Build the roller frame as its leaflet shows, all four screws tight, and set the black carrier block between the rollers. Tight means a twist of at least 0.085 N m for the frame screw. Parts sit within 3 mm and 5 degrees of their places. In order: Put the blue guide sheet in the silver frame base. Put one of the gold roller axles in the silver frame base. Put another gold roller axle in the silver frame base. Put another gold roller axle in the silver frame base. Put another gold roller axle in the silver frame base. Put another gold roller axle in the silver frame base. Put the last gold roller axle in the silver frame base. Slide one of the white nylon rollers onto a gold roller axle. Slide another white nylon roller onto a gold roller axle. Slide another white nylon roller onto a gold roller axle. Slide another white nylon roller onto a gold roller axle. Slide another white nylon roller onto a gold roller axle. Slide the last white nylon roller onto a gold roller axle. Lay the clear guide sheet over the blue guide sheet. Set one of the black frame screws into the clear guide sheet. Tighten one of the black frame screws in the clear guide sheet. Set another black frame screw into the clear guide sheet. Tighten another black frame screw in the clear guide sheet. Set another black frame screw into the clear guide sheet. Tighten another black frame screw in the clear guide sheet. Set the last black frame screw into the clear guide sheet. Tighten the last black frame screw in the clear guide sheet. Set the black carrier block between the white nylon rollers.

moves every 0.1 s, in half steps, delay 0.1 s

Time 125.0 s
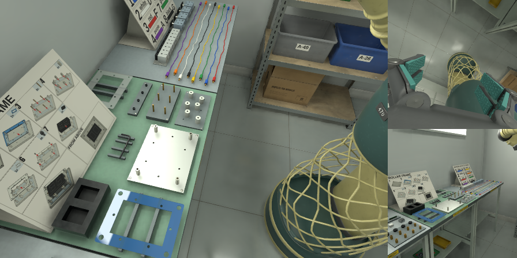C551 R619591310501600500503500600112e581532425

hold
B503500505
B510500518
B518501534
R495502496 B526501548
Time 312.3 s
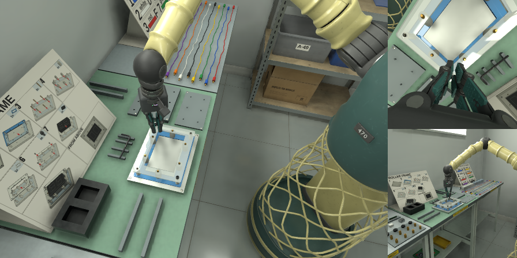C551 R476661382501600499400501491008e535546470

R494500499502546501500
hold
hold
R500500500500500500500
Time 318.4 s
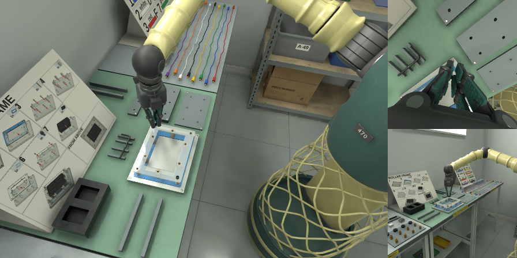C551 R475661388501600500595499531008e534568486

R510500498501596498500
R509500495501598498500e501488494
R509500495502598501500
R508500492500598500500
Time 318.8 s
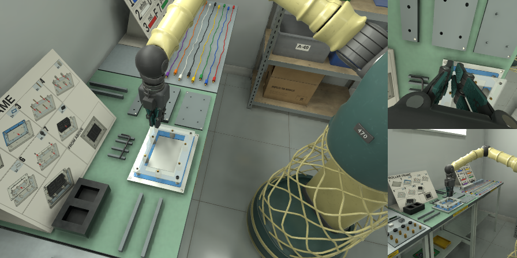C551 R478661387501600500586499449008e535563485

R506500492501596498500
R504500491501598498500
R502500490500600500500
R500500489502600501500
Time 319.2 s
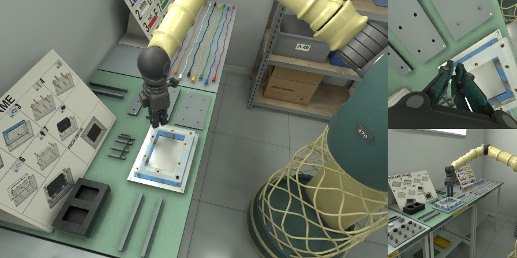C551 R479661386501600500537499407008e535560483

R498500488502602501500
R497500488500602500500e499480482
R496500489500602500500e499482482
R493500491502602501500
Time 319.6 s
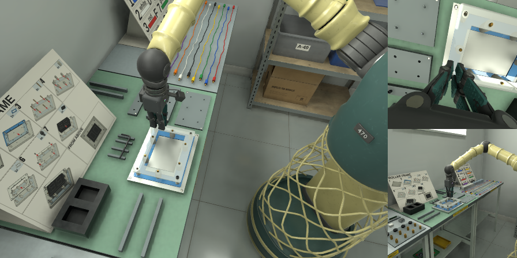C551 R479661383501600500452500412008e535553477

R492500492502602501500
R490500493502604501500
R491500496502602501500
R490500498502586501500
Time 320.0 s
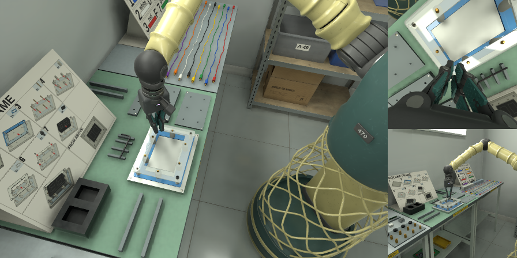C551 R477661382502600500404501473008e535547471

R494500499502562501500
R496500498501532503500
hold
R500500500500500500500
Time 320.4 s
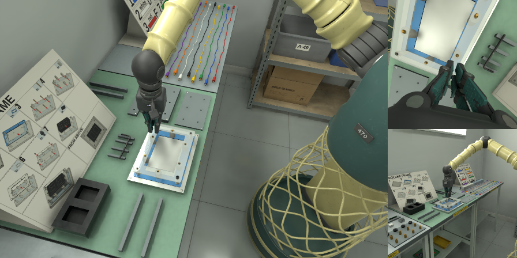C551 R476661382501600500401501512008e535544468

hold
R500500500500500500515
R500500500500500500510
hold
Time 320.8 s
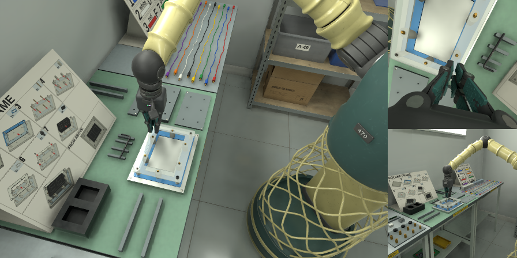C551 R476661382501600500401501512008e535544468

R501500498
R501498498500494500500
R504498500500470500500
R506498501500444500500
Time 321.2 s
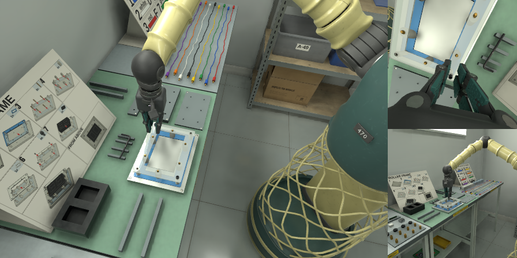C551 R476661382501600500400501507018e535545469

R510498502500418500500
R510500502499402502500
R509500504497396501500e498536534
R508498506498396499500e499536532
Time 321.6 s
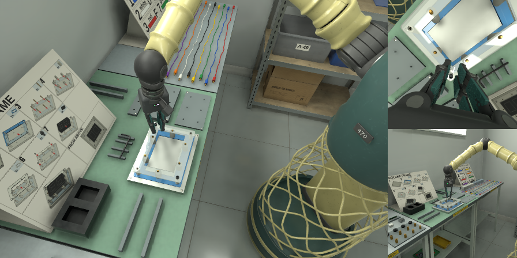C551 R478661382501600500416500445018e535551475

R508500508500398500500e499532528
R506500507500400500500
R505500509500398500500
R500500509500398500500
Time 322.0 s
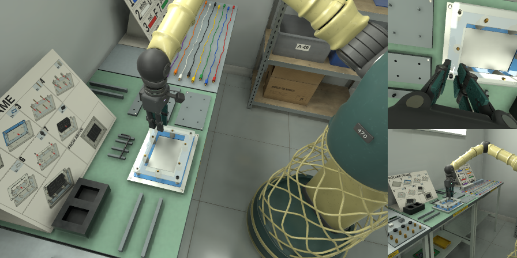C551 R479661384501600500471500404018e535556479

R498500510500400500500
R496500509498400499500
R496500509498402499500
R495500507500404500500
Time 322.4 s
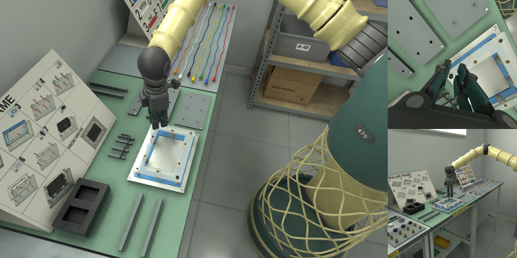C551 R478661387501600500555499416018e535562484

R494500504500404500500
R492498503500402500500
R492500503499402502500e498524510
R491500500497402501500
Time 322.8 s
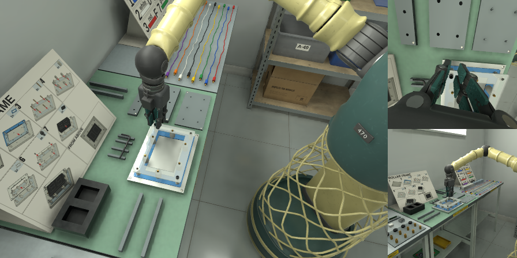C551 R477661388501600500594499467018e535564486

R490500498500404500500
R491500496500402500500
R494500493500402500500
R492498492500402500500
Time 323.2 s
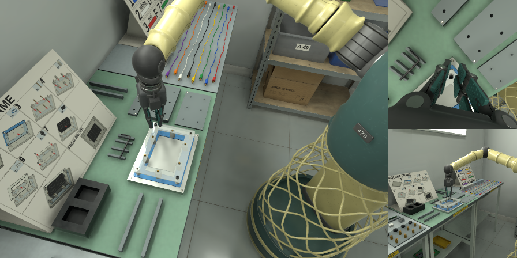C551 R475661387501600500587499549018e534569486

R492500492500400500500
R495502491500400500500
R498498488499400502500
R500498489499398502500e494520499
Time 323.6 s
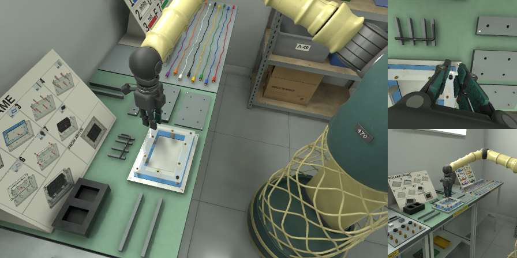C551 R473661386501600500538500593018e533571485

R502500490500406500500e494520499
R501500492500424500500e496510498
R501500494500450500482e497504497
R502500496500478500500
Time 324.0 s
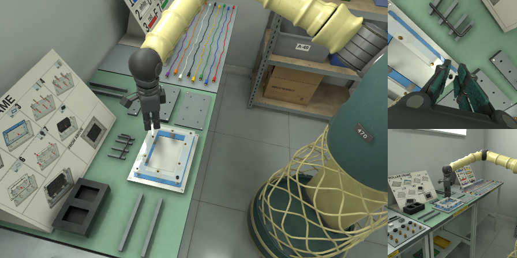C551 R473661384501600500465500594017e531574485

hold
hold
R501500503500516500500
R500500504500540500500
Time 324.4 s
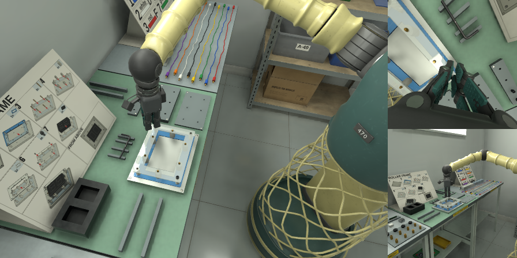C551 R473661384501600500460501592008e531574485

R499500506500566500500
R500500509500588500500
R502500510503598499500
R505500509503600499500
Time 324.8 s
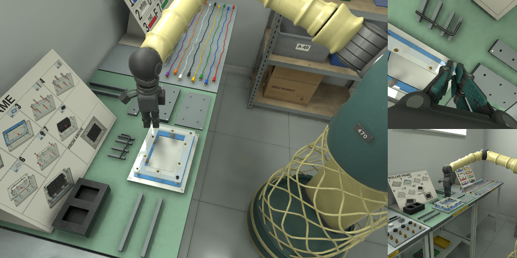C551 R473661385501600499516501599008e533572486

R505498509500602500500
R508498508500600500500
R508498506503598499500
R509498504503596499500e504490502
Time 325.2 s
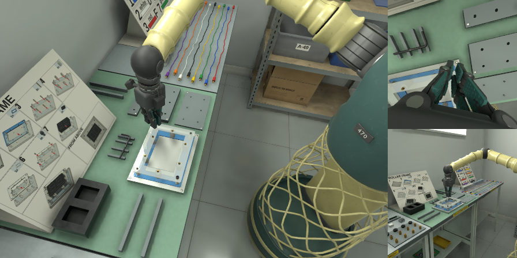C551 R474661387500600499575500566008e534570487

R510498502500596500500
R511500500500598500500
R510498498501598498500
R509498495501598498500
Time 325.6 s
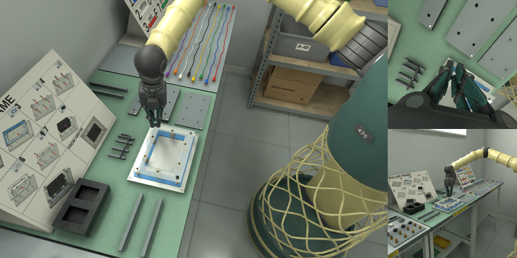C551 R476661388500600500600500498008e535567487

R509498495500598500500
R508498492500598500500
R506498492500598500500
R504498491500598500500
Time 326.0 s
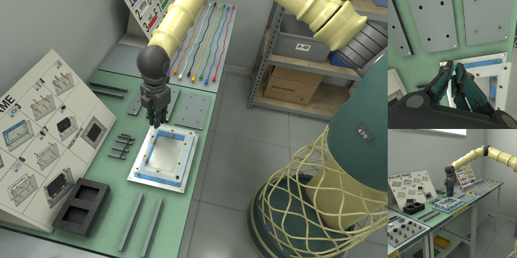C551 R479661387501600500564499423008e535561484

R502498490500598500500e499484487
R500498489502600501500e498484484
R498498488502602501500e498478480
R496498489500604500500
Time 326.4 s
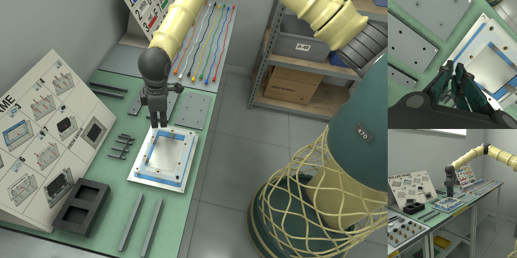C551 R479661385501600500494500400008e535557480

R494498489500602500500
R493498491502602501500
R492498492502602501500
R489498495502604501500
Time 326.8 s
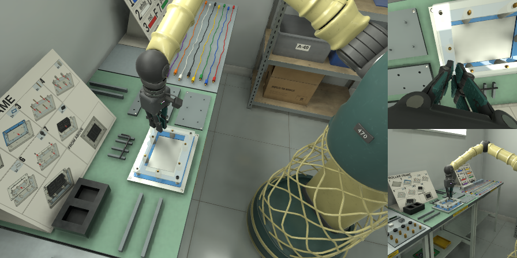C551 R478661382502600500425501434008e535551475

R490498498502604501500
R490498498502590501500
R494498499502568501500
R496498500502540501500
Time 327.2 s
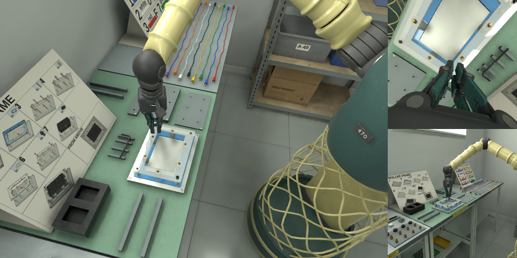C551 R476661382502600499400502500008e535545470

hold
hold
R500498500502498501514
R500498500502498501510
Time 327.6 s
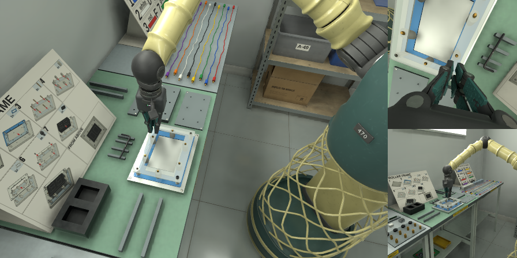C551 R476661382501600500401501512008e535545468

hold
R502500501500500500500
R503500499500498500500
R503500499500476500500
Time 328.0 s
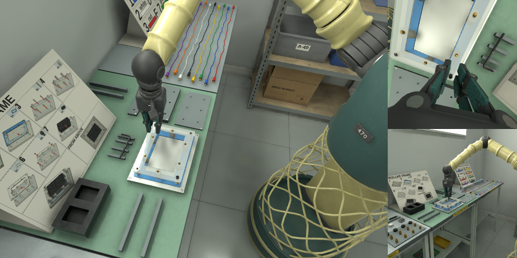C551 R476661382501600500401501512018e535544468

R505498498500448500500
R508500501498422499500e498530530
R510500502498404499500e498534534
R510500507499398502500e500530530
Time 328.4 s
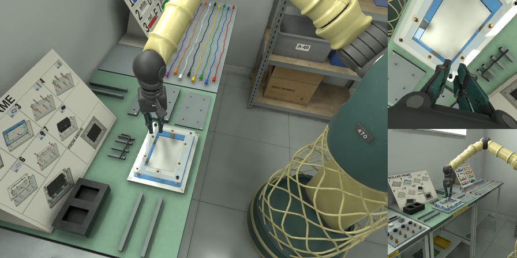C551 R477661382501600500403501475018e535548472

R508500506499396502500e501528529
R508498506500398500500
R506500507500398500500
R502500510498398499500
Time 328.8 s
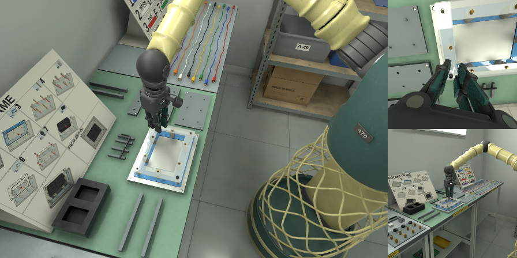C551 R479661383501600500449500414018e535554478

R500498509498398499500
R500500511500398500500
R499500508500400500500
R497500507500402500500
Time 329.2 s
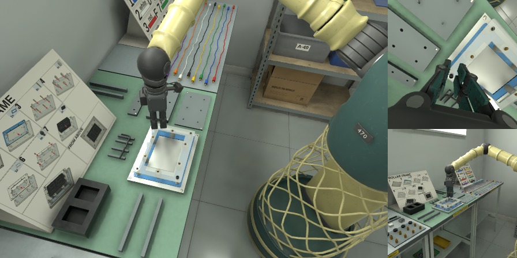C551 R479661386501600500535499406018e535561483

R495500507499404502500
R493500506500402500500e498526514
R492500503500402500500
R490500502500402500500
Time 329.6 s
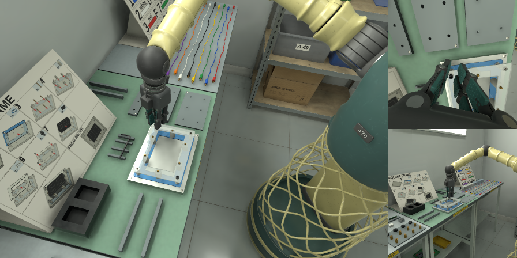C551 R477661387501600500589499455018e535566486

R493500501500402500500
R492498499498402499500
R491500496498404499500
R491500496500404500500
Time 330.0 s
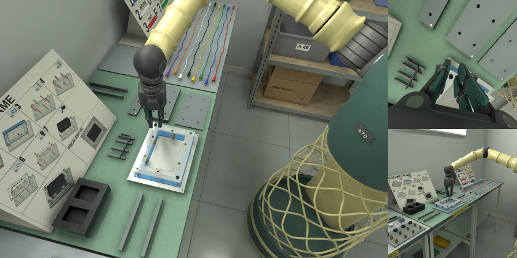C551 R475661388501600500596499528018e534569487

R492500492499402502500
R495500491499400502500
R497500492500398500500
R496498489500398500500e494514498
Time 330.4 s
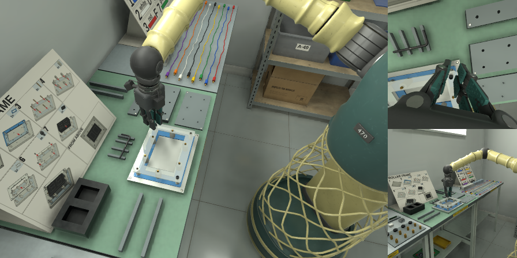C551 R474661386501600500550500587018e533571486

R498500488500398500500e493518497
R500500489500406500500
R501498492500422500500
R503500493500442500482
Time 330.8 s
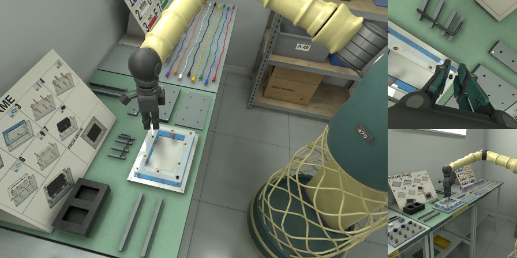C551 R473661384501600500479500598018e531574485

R502500496500472500500
hold
hold
R500498500499510502500
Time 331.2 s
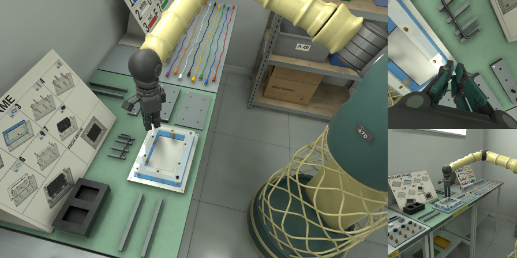C551 R473661384501600500460500592008e531574485

R498498504499534502500
R499500506500560500500
R499500508501582498500
R500500509503596499500
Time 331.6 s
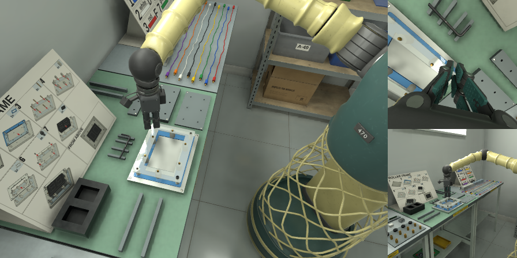C551 R473661385501600499493501600008e532573485

R502498510502600501500
R505498509502600501500e507490505
R506498507502600501500e505494504
R508498506501600498500
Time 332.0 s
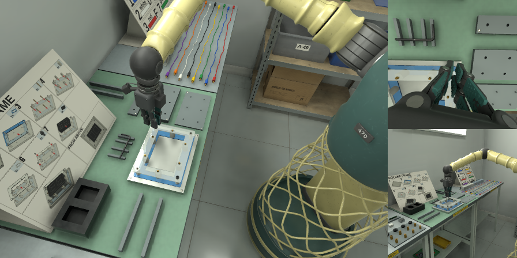C551 R474661387501600500564500577008e533571486

R509498504500600500500
R510498502502600501500
R511498500501600498500
R510498498501600498500
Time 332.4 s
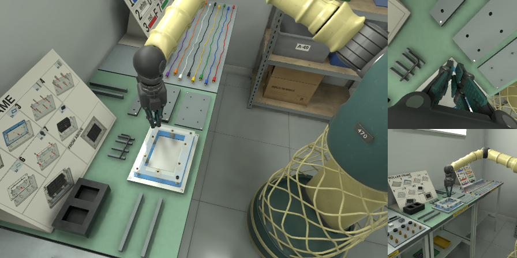C551 R476661388500600500599500510008e535567487

R510498498500600500500
R509498495500602500500
R508498492500600500500
R506498492500600500500e500488491
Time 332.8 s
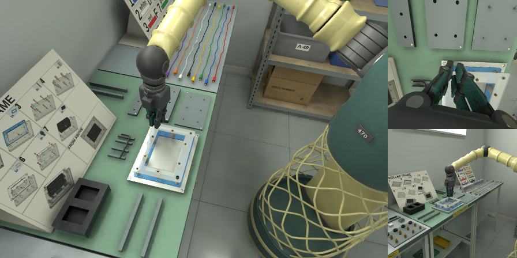C551 R478661387501600500584499446008e535564486

R504498491500600500500e498486488
R502498490500602500500
R500498489500600500500
R500498491500588500500
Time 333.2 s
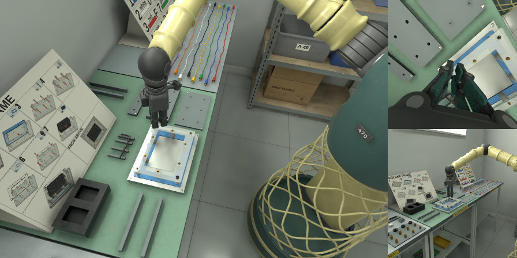C551 R479661385501600500512500401008e535559482

R499498493500572500500
R498498495500544500500
R499498497502516501500
hold
